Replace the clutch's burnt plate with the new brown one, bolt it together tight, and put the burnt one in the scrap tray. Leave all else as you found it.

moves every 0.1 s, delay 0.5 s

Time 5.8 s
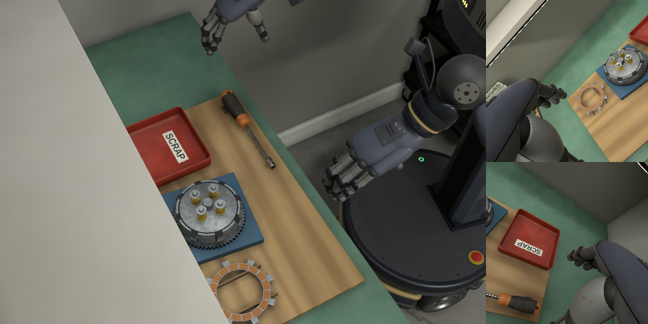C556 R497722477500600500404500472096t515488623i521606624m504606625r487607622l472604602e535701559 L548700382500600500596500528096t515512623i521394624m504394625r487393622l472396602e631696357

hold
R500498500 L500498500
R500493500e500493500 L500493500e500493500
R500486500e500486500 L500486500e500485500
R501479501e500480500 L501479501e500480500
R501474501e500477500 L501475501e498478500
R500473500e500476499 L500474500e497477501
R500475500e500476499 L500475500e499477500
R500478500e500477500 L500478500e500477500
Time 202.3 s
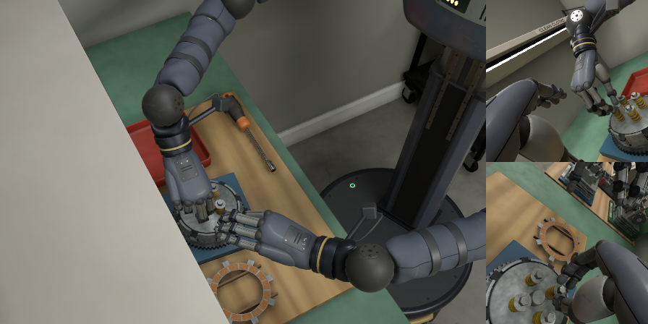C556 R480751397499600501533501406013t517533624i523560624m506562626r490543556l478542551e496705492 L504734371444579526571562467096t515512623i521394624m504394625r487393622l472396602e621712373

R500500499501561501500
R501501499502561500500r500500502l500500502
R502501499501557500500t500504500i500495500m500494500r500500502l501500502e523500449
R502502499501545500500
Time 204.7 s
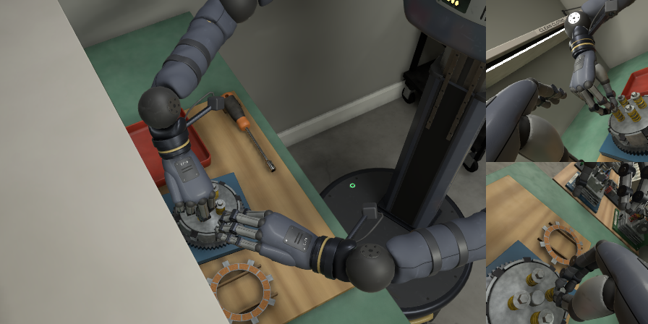C556 R480752397500600500558500418004t518537624i523555625m506557626r490541558l479541552e495703486 L504734371444579526571562467096t515512623i521394624m504394625r487393622l472396602e621711373

R499500500500546500500t500497500i500503500m500503500
R499500501500555500500t500496500i500504500m500504500
R501500501499556500500t500496500i500505500m500504500
R502499499499554500500t500498500m499503500e515527538
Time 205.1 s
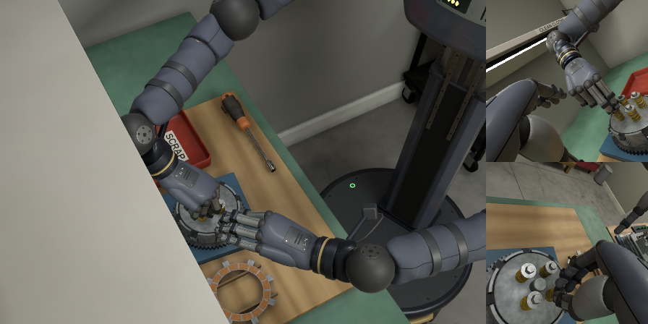C556 R480751397500600500594500465004t518536624i523555625m506557626r490542556l478542551e496695467 L504734371444579526571562467096t515512623i521394624m504394625r487393622l472396602e621711373

R502499498499553499500e529538521
R500500499500553500500t499500500i500502501m500501500r500499502l500500502e531536510
R500500500500555500500t498499500m501500499r500499506l501497503
R500500500500557500500t497502500i500500501m501496499r500499509l501498507
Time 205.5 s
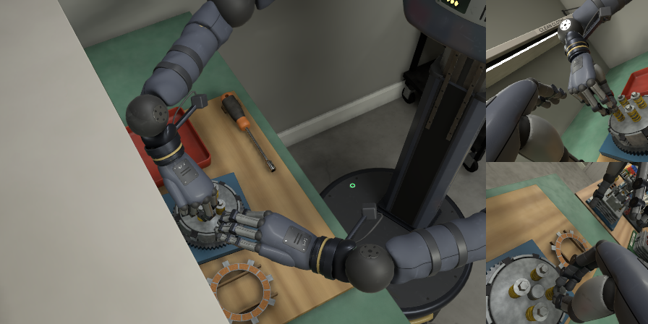C556 R479752397500600501561501420010t518534624i523557625m506560626r490541557l478541552e494701485 L504734371444579526571562467096t515512623i521394624m504394625r487393622l472396602e621711373

R500501500500559500500t498505500i500495500m500494499r500500507
R500502500501561500500i500494500
R500503499501562500500t500501500i500498500m500499500
R501503499501561500500t501505498i500498499m500499499r500500499
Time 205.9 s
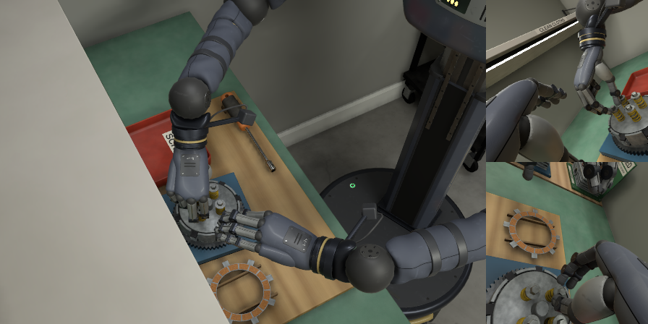C556 R480751397500600500487500401016t518532624i523561625m505563626r490541557l478541553e503714496 L504734371444579526571562467096t515512623i521394624m504394625r487393622l472396602e621712373

R502502499502552500500t502510496i499497498m500497498r500500497l501500498
R501502499502538500500t503514495i499494497m500495497
R501502499502515500500i499495498m500494497r500500497l501500497
R501502500501490500500i500497499m500493497r500500497l501500497
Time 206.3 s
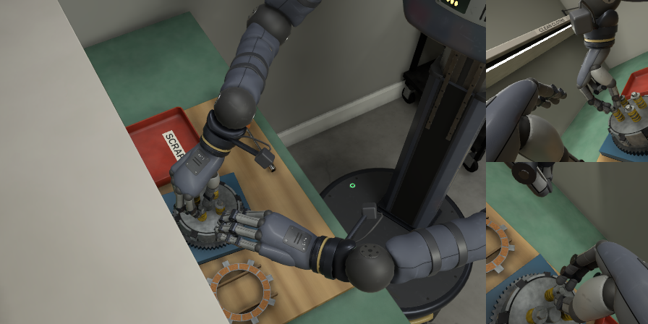C556 R480751397501600499417500444009t515534625i523558626m506558625r490540566l479539559e516724488 L504734371444579526571562467096t515512623i521394624m504394625r487393622l472396602e621712373

R500502500501466499500r500500497
R500502499501449499500r500500497l500500498e476500546
R500502499501440499500r500500497l500500498
R501502499501438500500
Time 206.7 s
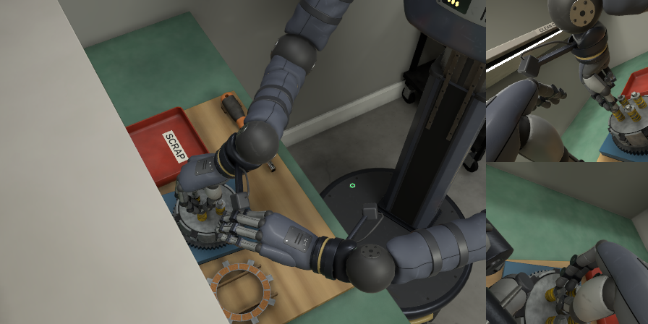C556 R480752397500600499401500515006t513536623i523555624m506559625r490540564l479539558e527725469 L504734371444579526571562467096t515512623i521394624m504394625r487393622l472396602e621712373

R501502499501439500500r500501498l500501498
R501502500500440499500
R501502500500442499500
R501502500500445499500r499501499l500501499
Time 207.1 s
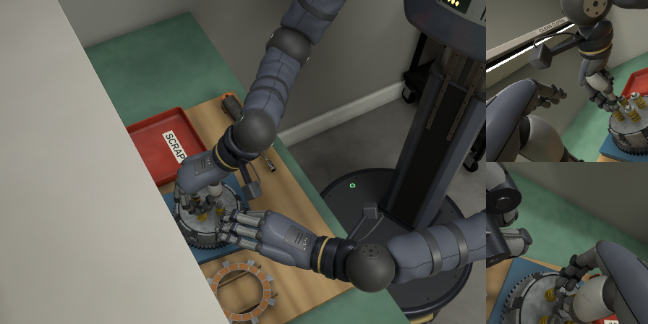C556 R480752397500600499403500476005t514536623i523555624m507558625r490540560l479539555e522726479 L504734371444578526571562467096t515512623i521394624m504394625r487393622l472396602e621712373

R501502499500445499500e473470489
R501502500500445499500e474467478
R500502500501444499500m499492496r500501499l500501499
R500502500501442499500
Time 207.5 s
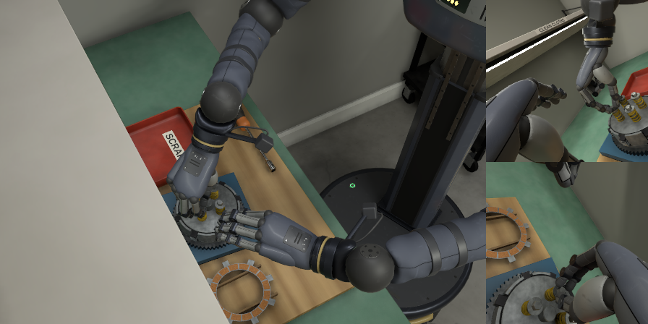C556 R480752397499600500457500410005t514537623i524556624m507559625r490541558l479540552e508718495 L504734371444579526571562467096t515512623i521394624m504394625r487393622l472396602e621712373

R501502500500442499500
R501502501500452499500
R501501501501466499500t500511497m500493497r500501499
R501501501501482499500
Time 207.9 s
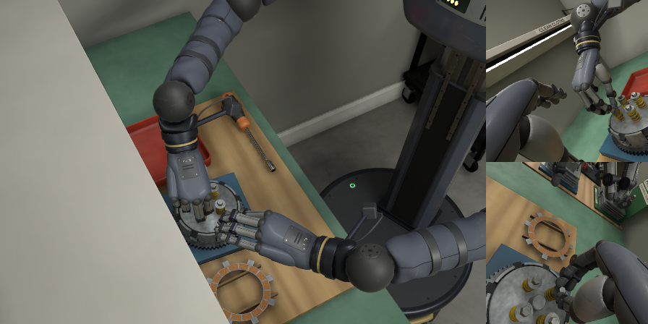C556 R480752397499600500534500406005t514537623i524556624m507559625r490541557l478541552e497706492 L504734371444579526571562467096t515512623i521394624m504394625r487393622l472396602e621711373

hold
hold
hold
R500502501500488500500t500507497i499497499m500495497
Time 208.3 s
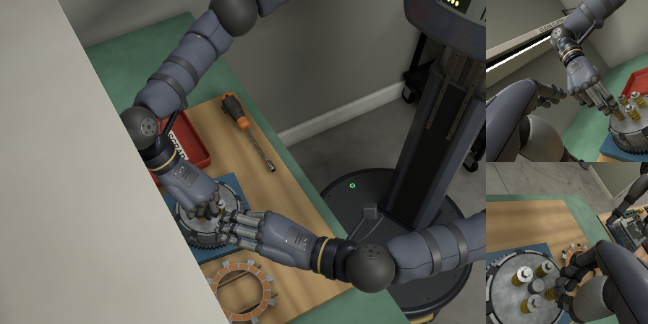C556 R480752397499600499590500457005t515537623i524556624m506558625r490542556l478542551e496697471 L504734371444579526571562467096t515512623i521394624m504394625r487393622l472396602e621711373

R500502500500476500500t500502499i500499499m500498499
R501500500501473500500t500499500i500501500m500501500
R501497500501478500500t500498500i500503500m500502500
R501494500501496500500t500497500i500504500m500504500
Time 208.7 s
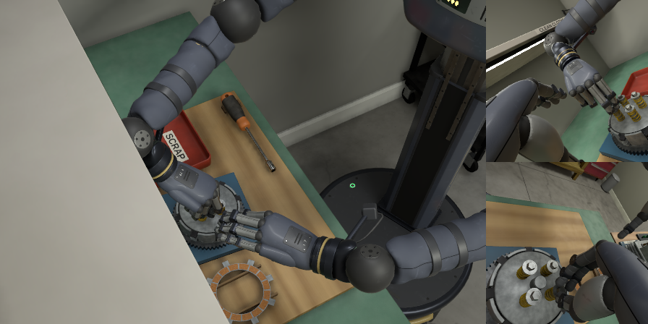C556 R480751397500600500596500471005t514537624i524556624m506558625r490543556l478542551e497694465 L504734371444579526571562467096t515512623i521394624m504394625r487393622l472396602e621711373

R502492501500516500500t500497500i500504500m500504500
R503495504500534500500t501496500r500498502l500499502
R503497504500546500500t501497501i500503501r500499503l500499503e485528563
R504499503500552500500r500498507l501497504
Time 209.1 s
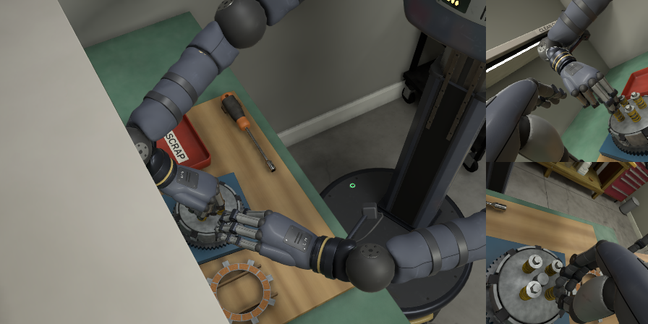C556 R480752397500600499600500497006t514536623i524556624m506558625r490543556l478542551e500689455 L504734371444579526571562467096t515512623i521394624m504394625r487393622l472396602e621711373

R506499502499555499500t500498501i500502501l501499505
R507499502499555499500m500501500
R506499502499553500500r500500502l500500503
R505499501499551500500r500500502e509515537
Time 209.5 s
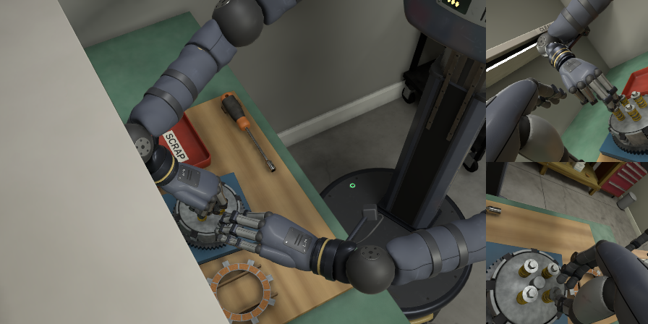C556 R481750397499600500598501480014t514533623i524561624m506563625r490542556l478541551e497693463 L504734371444578526571562467096t515512623i521394624m504394625r487393622l472396602e621711373

R505500501499550500500r500500502l500500502e512516526
R505500501500550499500r500500502e515518515
R505500501500550500500e518521504
R505500501500551500500
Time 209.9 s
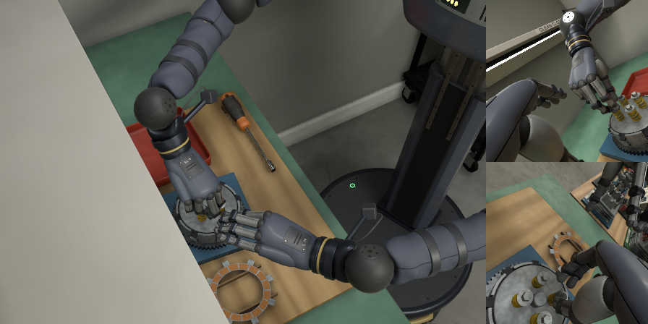C556 R482749398500600501556501417018t515530625i524563625m506563625r490540563l479540557e495703489 L504734371444579526571562467096t515512623i521394624m504394625r487393622l472396602e621711373

R505500501500554500500
R505500501500556500500
R506501502501557500500
R506501502501557500500
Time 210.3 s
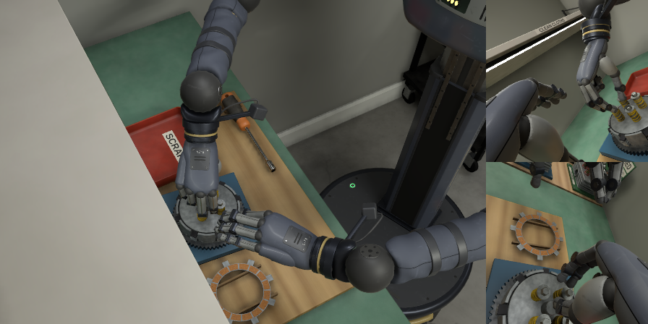C556 R484749399500600500486500401019t515530625i524563626m506564625r490540565l478539559e499709501 L504734371444579526571562467096t515512623i521394624m504394625r487393622l472396602e621711373

R505501501502555500500
R505502501502548500500
R504508501502530500500
R503513501501513500500t500506500i500494500m500496501e506500490
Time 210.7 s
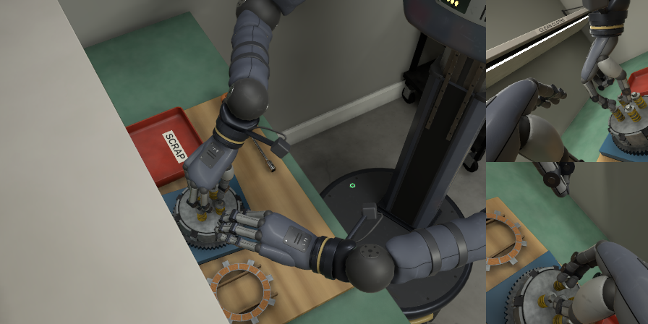C556 R486749399501600499421500439019t515530625i524563626m506564625r490540566l478540559e510720494 L504734371444579526571562467096t515512623i521394624m504394625r487393622l472396602e621712373

R501510501
Rt500506500i500494500m500495500
Rt501502499i500499499m500499499
Rt501508497i499497498m500497498r500500499
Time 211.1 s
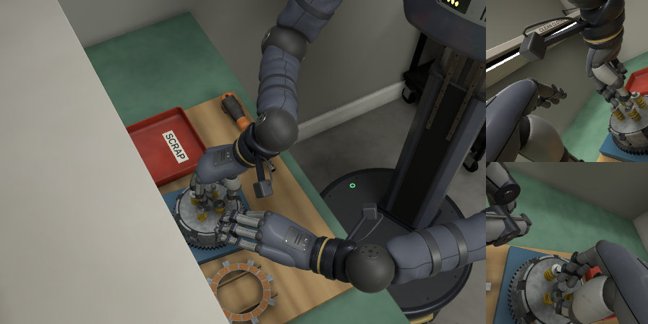C556 R488749400500600499401500512019t515530625i524563626m506564625r490540566l478540559e523725475 L504734371444579526571562467096t515512623i521394624m504394625r487393622l472396602e621711373

Rt501509497r500500498l501500498
R500501500501497500500r500500497
R500501500500487500500r500500497l501500497
R500501500500474500500i500498500
